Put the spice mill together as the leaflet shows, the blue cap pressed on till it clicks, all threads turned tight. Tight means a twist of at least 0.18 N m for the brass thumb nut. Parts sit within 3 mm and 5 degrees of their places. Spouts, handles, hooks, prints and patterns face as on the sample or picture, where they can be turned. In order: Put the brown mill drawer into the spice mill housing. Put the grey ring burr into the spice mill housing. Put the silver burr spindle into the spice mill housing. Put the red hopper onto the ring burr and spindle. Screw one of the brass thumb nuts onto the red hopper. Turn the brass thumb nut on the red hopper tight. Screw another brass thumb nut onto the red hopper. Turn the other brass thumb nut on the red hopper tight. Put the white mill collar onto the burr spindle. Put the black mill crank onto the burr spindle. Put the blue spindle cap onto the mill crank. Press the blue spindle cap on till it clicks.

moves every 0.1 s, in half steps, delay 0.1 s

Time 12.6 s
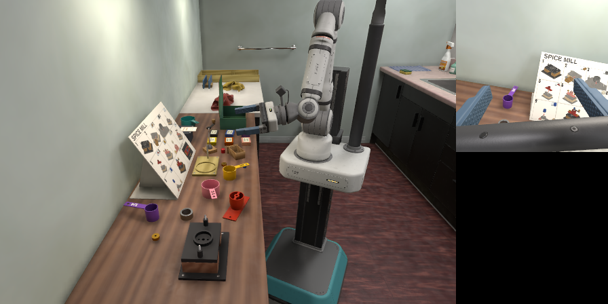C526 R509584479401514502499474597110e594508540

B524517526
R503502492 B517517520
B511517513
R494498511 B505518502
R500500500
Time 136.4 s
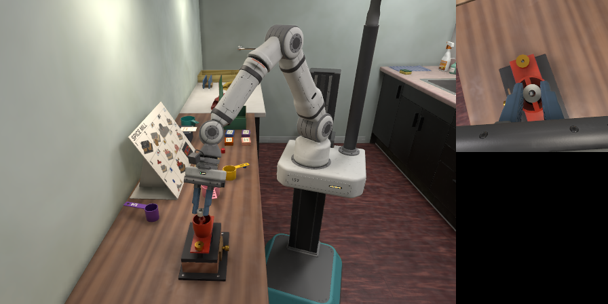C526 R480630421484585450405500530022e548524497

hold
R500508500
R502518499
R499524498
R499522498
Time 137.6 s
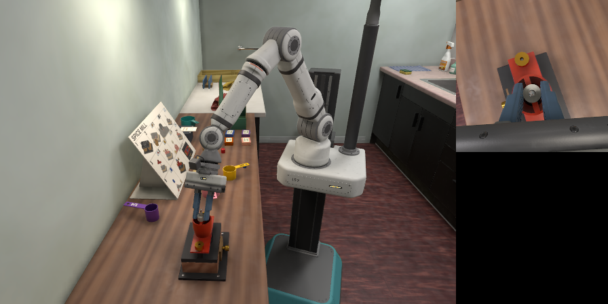C526 R480635421484585450405500530026e546526496

hold
hold
R500492504
R501476519
R500468549500496500500
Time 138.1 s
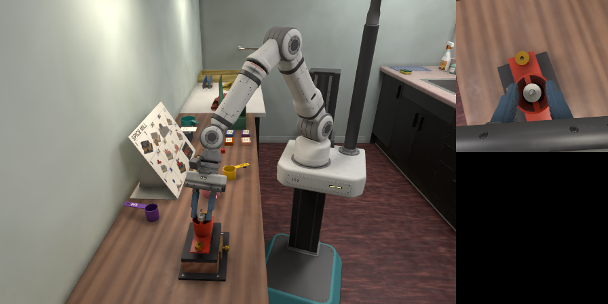C526 R480634422484585450405500530036e546525496

R501474585500490500500
R497484610500482500500
R497494621502476499500
R498500625502470499500
R498502625502464499500
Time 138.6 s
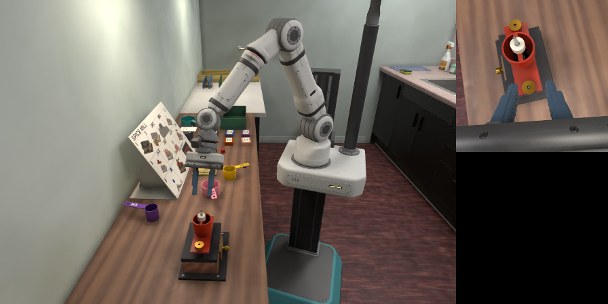C526 R480629445490585449402500519036e549519509

R499504627502460499500
R499506627504458499500
R500508629504456500504
R498508629503454501500
R498510629502452499500
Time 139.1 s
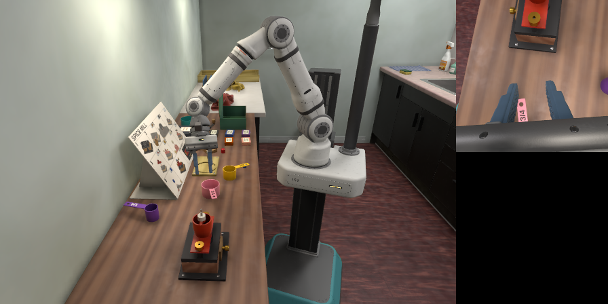C526 R479630480509586450402499482036e545519523

R499510631504448500500
R499512631504446500500
R499512631504446500500
R498512634503446501500
R498512634503444501500
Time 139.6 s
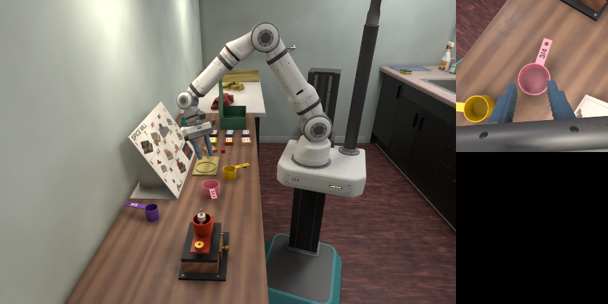C526 R479632515530587461421499438040e536524534

R498512634503442501500
R495514633503442503500
R494514635503442503500
R494514635503442503500
R492514636503442503500
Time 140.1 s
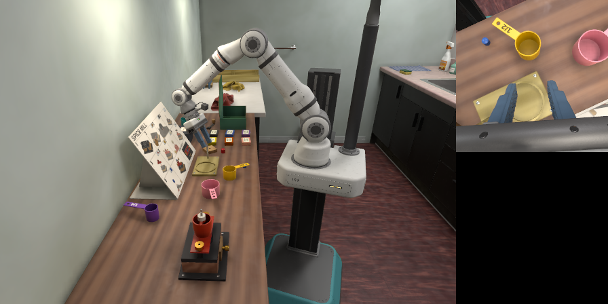C526 R479635552543588482463499407040e528530545

R491514634503442503500
R491514634503442503500
R491516634503442501500
R489516635501444502500
R487518635501446504500
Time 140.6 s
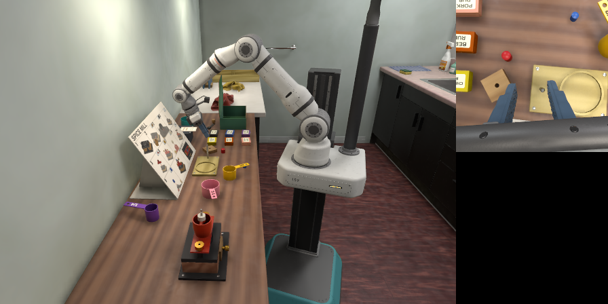C526 R477639588544589506516499401040e525536556

R487516635501446504500
R489516633501448504500
R486518632501450504500
R486520632501452502500
R486520632501456502500
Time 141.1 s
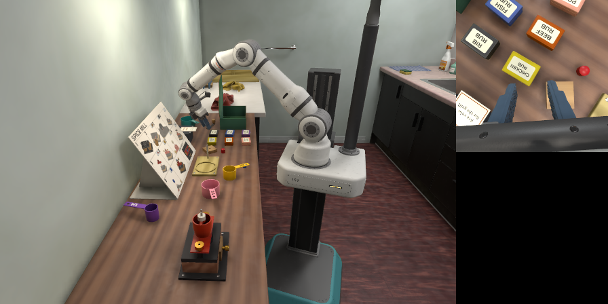C526 R474644624534591525560499420040e524543569

R488520631501458502500
R487522629501460502500
R487524629501464504500
R487526627501468504500
R490530624501472502500
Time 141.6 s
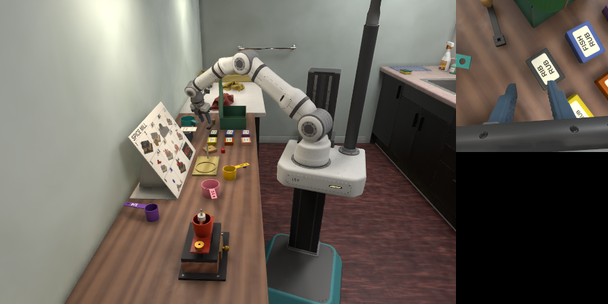C526 R472650659522591534585499447040e524556586

R491534606501480502500
R493534576503490501500
R495526543
R496512517
hold
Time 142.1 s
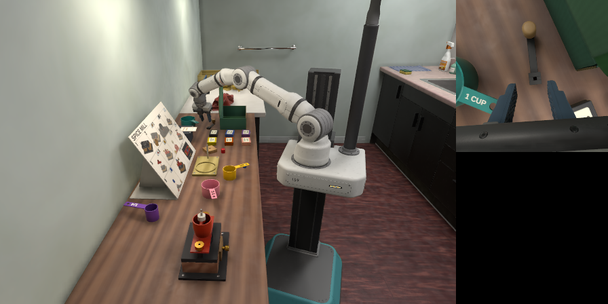C526 R470658683516591537592499461040e523575598

hold
R500500500
R505508502500498500500
R513524506500496500500
R516538509500496500500
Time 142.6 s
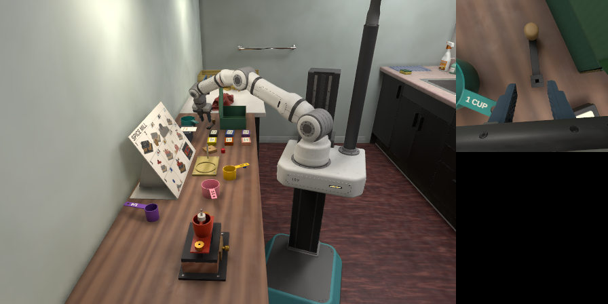C526 R471659684516591538592500461040e523575599

R510546509500496500500
R505544507500496500500
R502534506
R501520504
hold
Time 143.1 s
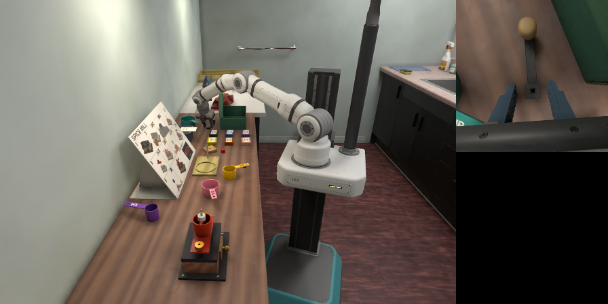C526 R473670686515591538593500464040e524580601

hold
R500498500500500500474
R500500500
hold
hold
hold
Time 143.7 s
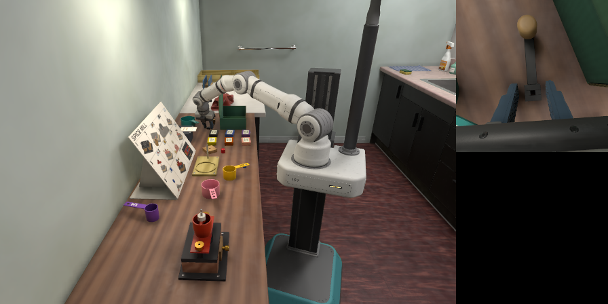C526 R473671686515591538593500464031e524581601

hold
R501496497
R501478485
R500464472
R500470477500500500490
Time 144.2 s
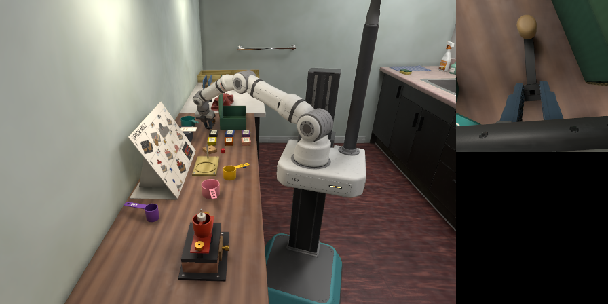C526 R473669685515591538593500464021e524578601

hold
hold
hold
hold
hold
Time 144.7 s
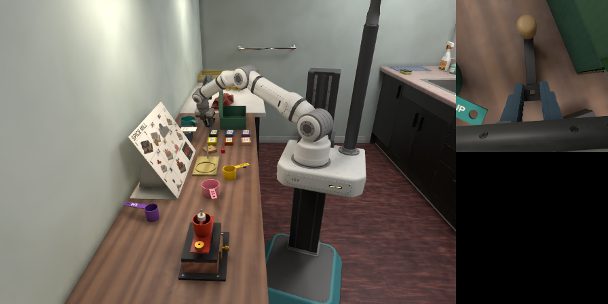C526 R473665682515591538593500464020e524574599

R501480452
R503460402500498500500
R505450378
R506460376500498500500
R505468378499496498500
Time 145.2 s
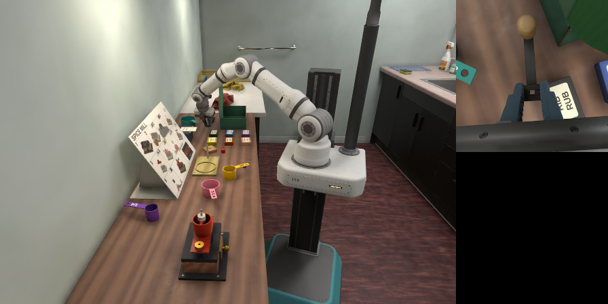C526 R474658665514591539594500465020e526558589

R504466376499496498500
R503466375497496499500
R503470375497496499500
R506472376500496500500
R503470375500496500500
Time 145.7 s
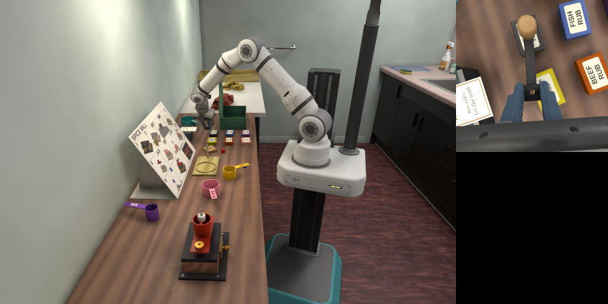C526 R475650631513591539595500469020e529538570

R503470375497496499500
R504472376497496499500
R504474376499496498500
R503474375499496498500
R503474375500494500500
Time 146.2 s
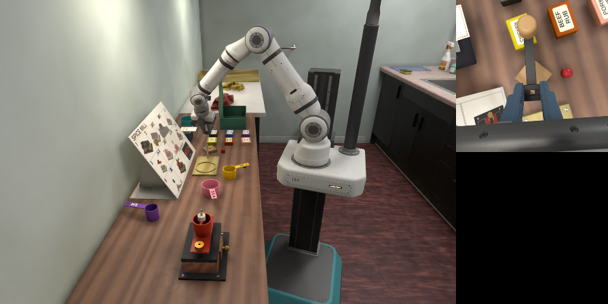C526 R476642597511591540596500473020e535526551

R503474375500494500500
R503476375497496499500
R502476375497496499500
R502476375500494500500
R502476375500494500500
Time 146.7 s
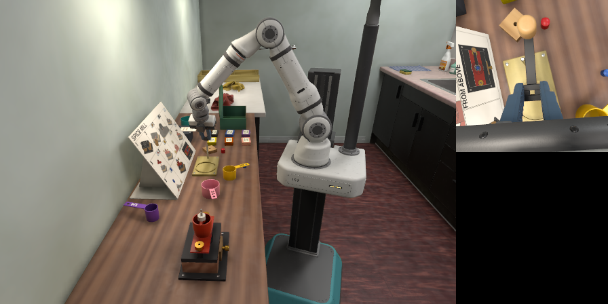C526 R477635563509591540598500478020e542520535

R501476373497496499500
R501478373497496499500
R503478373499494498500
R503478373500494500500
R501480373500496500500
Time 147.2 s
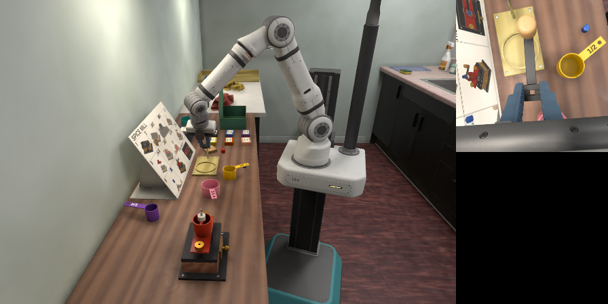C526 R478629529507591541599500483020e546518521

R501480373499496498500
R500480371499494498500
R502482371
R503482373498496501500
R503484373498496501500
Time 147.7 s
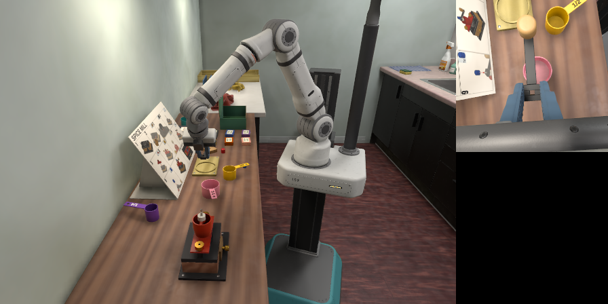C526 R479623494505591541599500488020e546521508

R502484371499496498500
R502488371499496498500
R501490373500496500500
R503492373498496501500
R503498375
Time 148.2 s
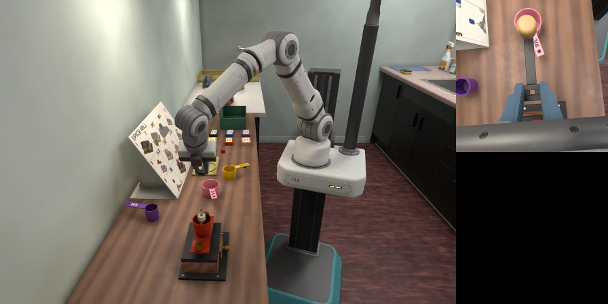C526 R479619459504591541600500492020e543529491

R502504382500498500500
R500510406
R501512435
R501508470
R501502491
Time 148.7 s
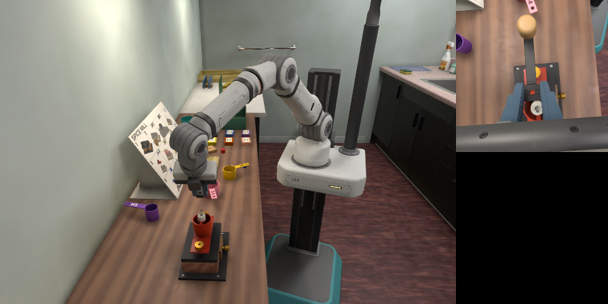C526 R480620431503591541600500493020e539543474

hold
hold
hold
hold
R504506481
R504516464
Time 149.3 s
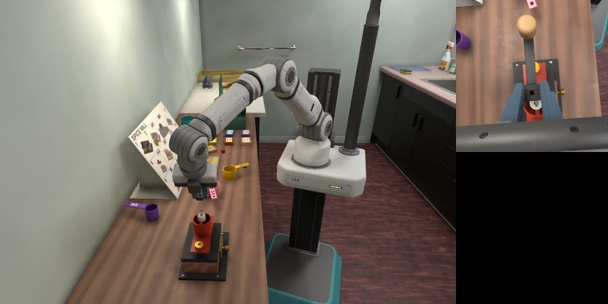C526 R480621430503591541600500493020e539544474

R503524469502498499500
R501528485
R501526497
R500524500
R500524500
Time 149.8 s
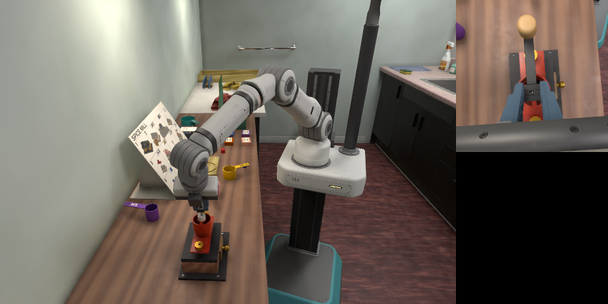C526 R481628424503591541600500494020e538550469

R500522500
R501512502
hold
hold
hold
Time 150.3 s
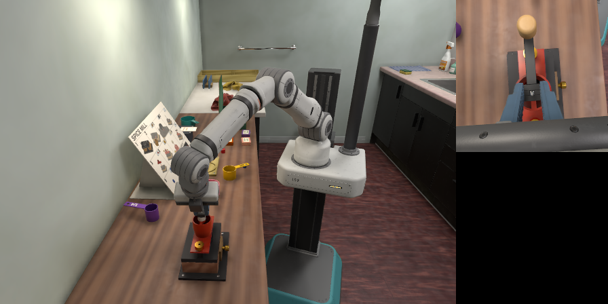C526 R481631425503591541600500494020e537551468

R500500500500500500514
hold
hold
hold
R500494500
R502472499
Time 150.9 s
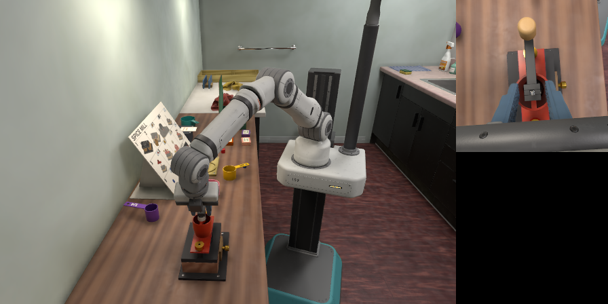C526 R481631424503591541600500494034e537551468

R505450507
R514444542498502501500
R524450579498506501500
R531466604498506501500
R533486616497506499503
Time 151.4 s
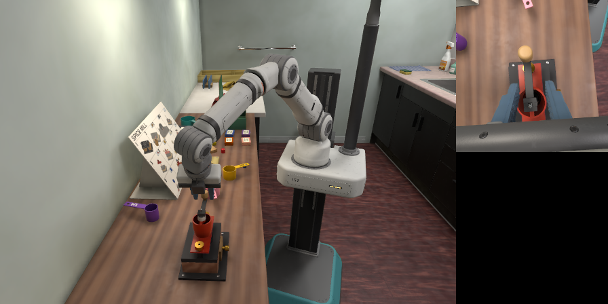C526 R484620433503591540600500492034e541540476

R535500619496508500500
R535506619496510500500
R535512619496510501500
R534516618496510501500
R534518618496510500500
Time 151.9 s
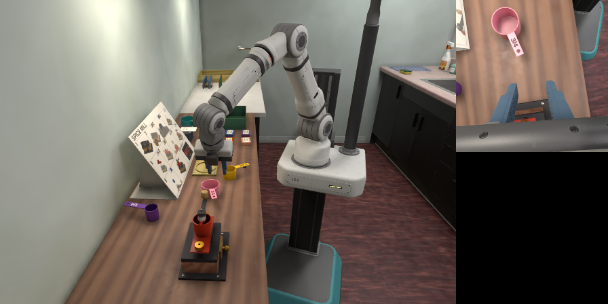C526 R493620465506593536599500485037e552522498

R533520616496510500500
R533524616496510501500
R533526614496510501500
R533528614496510501500
R533530614496512501500
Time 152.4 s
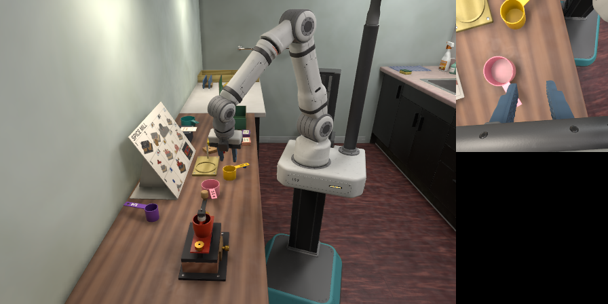C526 R502627497508595531597500475037e561513515

R533532614496510501500
R532534612496510501500
R531538610498510501500
R529542611498508501500
R529548609496508501500
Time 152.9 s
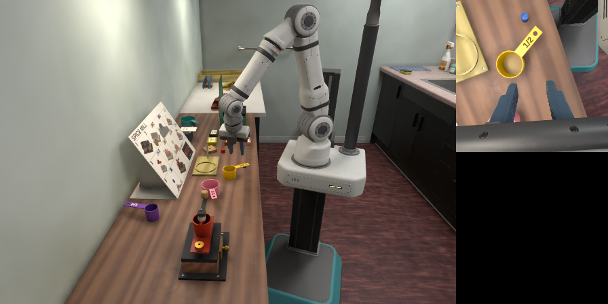C526 R511636528510596526594500466037e567511526

R529554604498508501500
R526562597499506503500
R522570586499504503500
R514566559500504500500
R506552532
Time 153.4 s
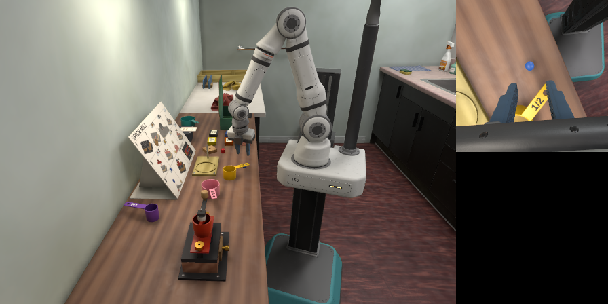C526 R519652556510597522592500460037e558513536

R502530512
hold
hold
hold
hold
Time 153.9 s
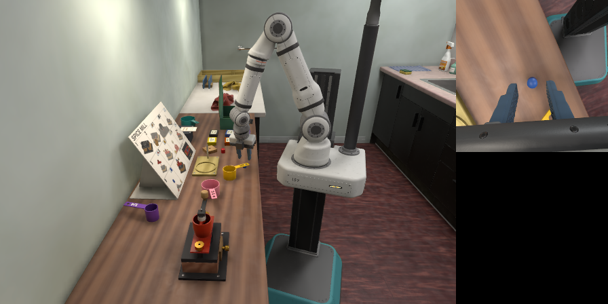C526 R520660560510597522591500459037e550517540

hold
R500526500
R501552502
R500554504
R501540504500500500472
R503520501
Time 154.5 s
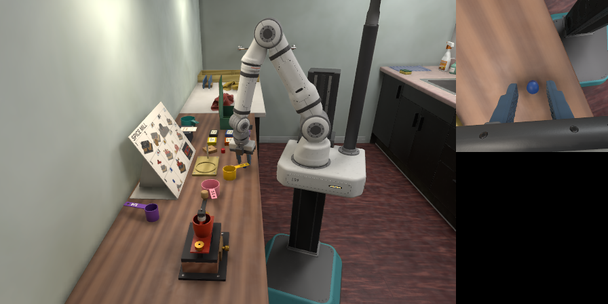C526 R520668561511597522591499459037e540522542

R500506500
R500500500
hold
hold
R500494500
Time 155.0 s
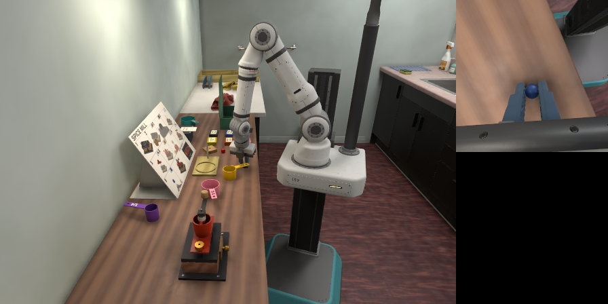C526 R521671561511597523591500459016e537524543

R499472498
R499444492500498500500
R496418472500490500500
R489404449500482500500
R484408425500478500500
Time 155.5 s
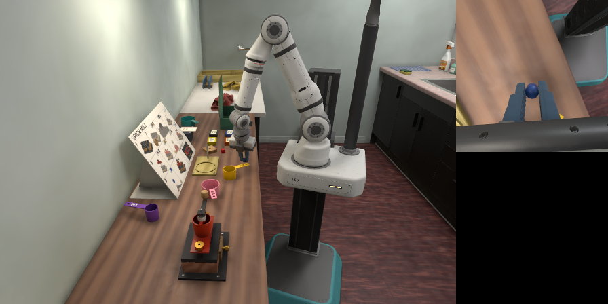C526 R520659558509597523592500462016e550516538

R480420409500476500500
R479434399499472498500
R476444392497468499500
R474452386498466501500
R473458384500466500500
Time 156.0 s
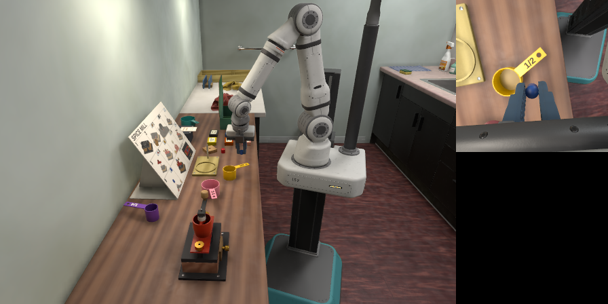C526 R515638533503597525599500486016e571510528

R470464383499464498500
R470468381497462499500
R471470378498462501500
R471474378500462500500
R468478377500462500500
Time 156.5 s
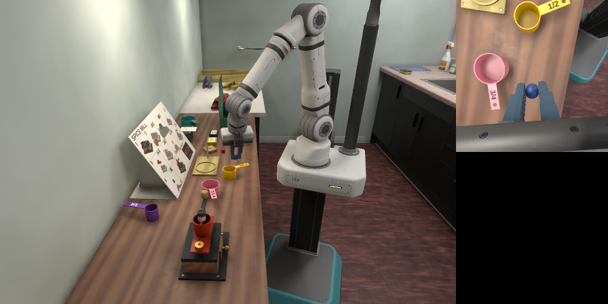C526 R508628501495597524598500520016e572510521

R468480377498464501500
R468480377498464501500
R467482375498464501500
R465486374500466500500
R466488376500468500500
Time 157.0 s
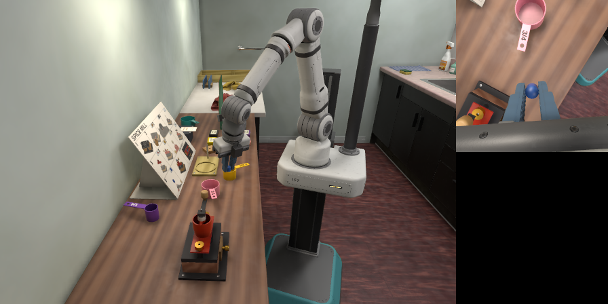C526 R500622467487597521585500552016e565514508

R464490377498470501500
R462492378498472501500
R459498381500476500500
R455502389500482500500
R456510418498488501500
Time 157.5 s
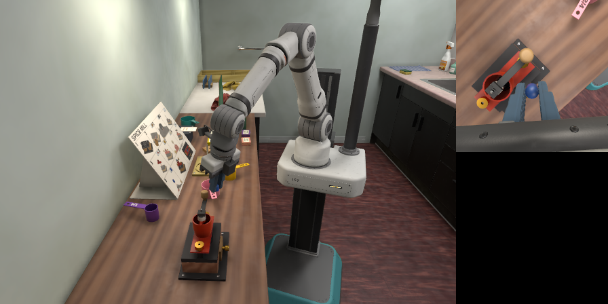C526 R490619434482597517568499573016e555524489

R462514452
R478510481
hold
hold
hold
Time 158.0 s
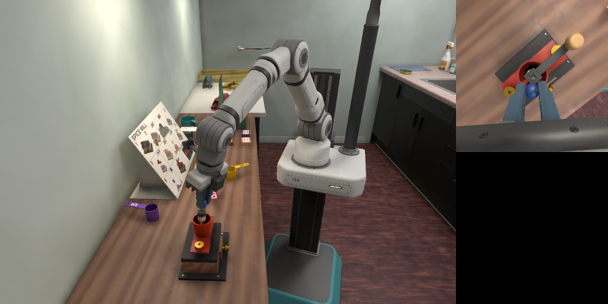C526 R482622421481597516564500577016e549533480

R491510510
R485520516
R488524513
R496524506
R501522502
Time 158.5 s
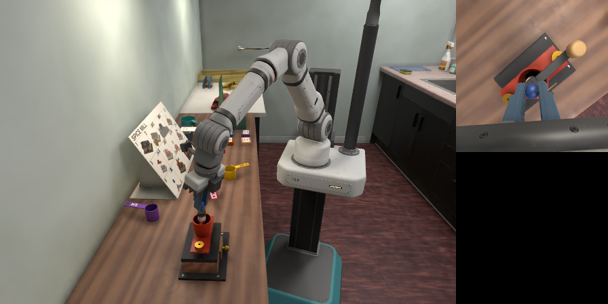C526 R480625423481597516564500577016e547533480

R501522502
R496524501
R497528503
R498538505
R496546506
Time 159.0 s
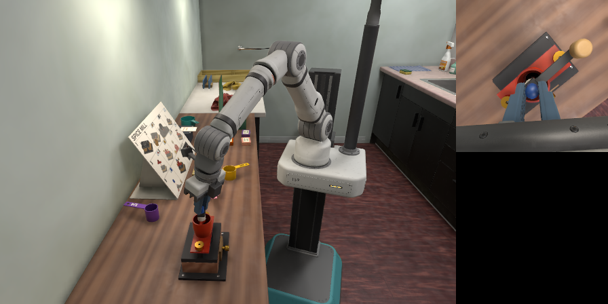C526 R480628423480597515564501577016e546534479

R496544506
R498540505
R497526503
R499510503
R501496502
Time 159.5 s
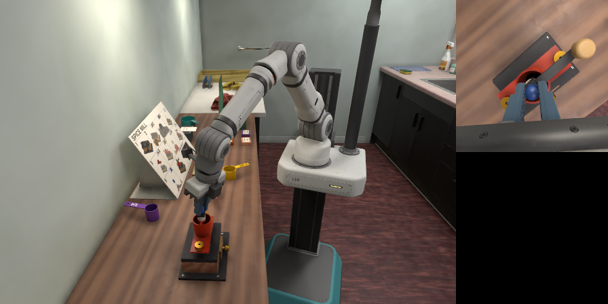C526 R480629423480597515564501577016e546534479

R501482502
R501480502
hold
hold
hold
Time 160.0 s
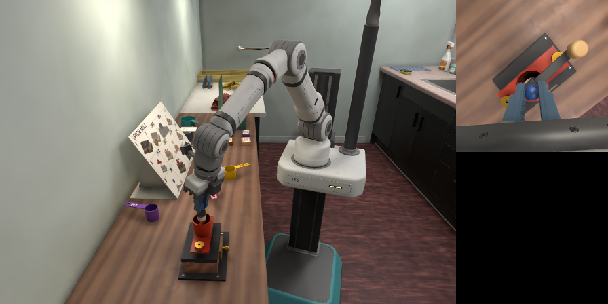C526 R480627424481597516564500577016e547534480

R502506499
R500516500
R498522501
R499522503
R500526504
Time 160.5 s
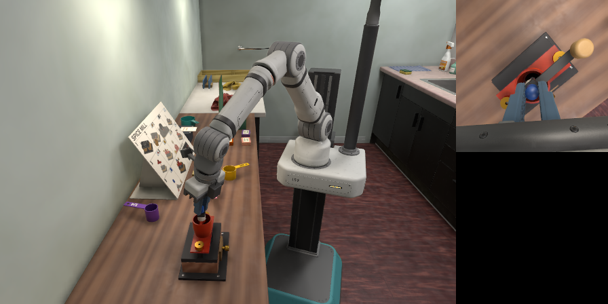C526 R480629423481597516564500577016e546534479

R498536505
R496544506
R496552506
hold
R494504496500500500500
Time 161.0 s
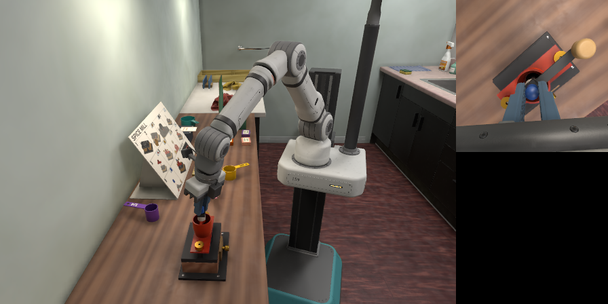C526 R480629424480597514564502577016e546534479

hold
R495506498500500500500
hold
hold
hold
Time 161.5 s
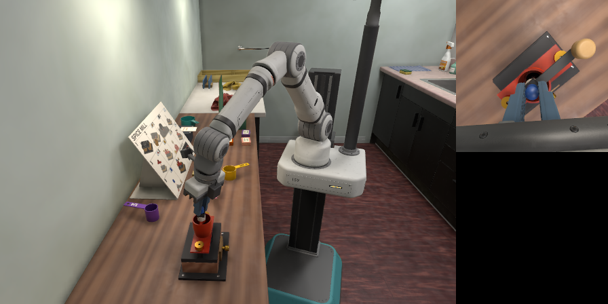C526 R480629423481597515564501577016e546535479

R497504499
R498502501
R500500500
R500500500500500500511
hold
hold
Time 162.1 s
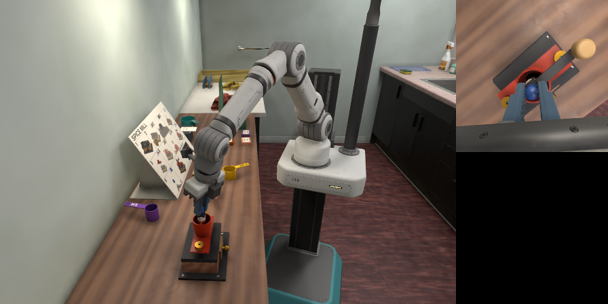C526 R480629423481597515564501577019e546534480

hold
R501496502497500497500
R503486501488500485500
R504476500481500477500
R503472501480500476500
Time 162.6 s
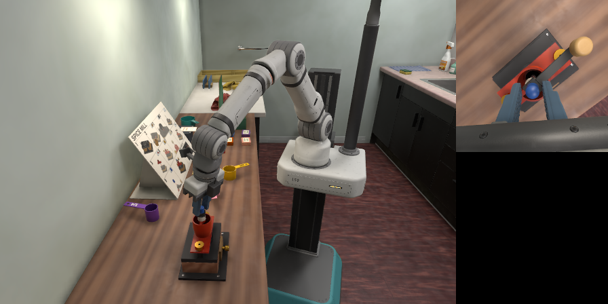C526 R480628423486598511564501577027e546534481

R502476499484498480500
R502488499491498488500
hold
hold
R500500500500502500473
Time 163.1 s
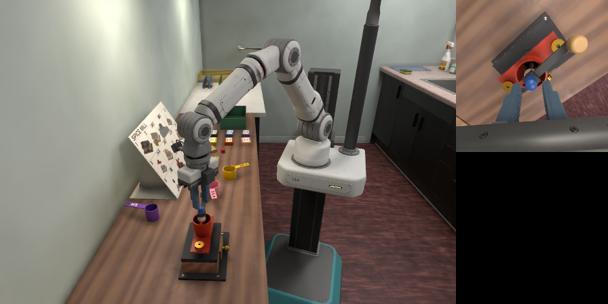C526 R481623423500600499563500577027e543532485

hold
hold
hold
hold
hold
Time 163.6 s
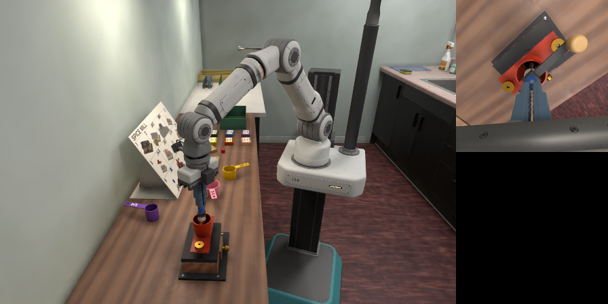C526 R481623423500600499564500577000e543532485

R500504500
R500514500
R500524500
R500526500
R501536502
